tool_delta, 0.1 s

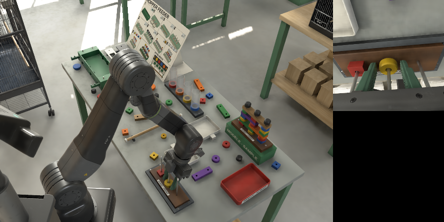R 25 1109 711, -30 94 -18, 53 0 -85, 43. Base. Camera 1143, 1 71 70, 100 -1 0

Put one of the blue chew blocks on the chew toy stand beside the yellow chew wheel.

R501500492
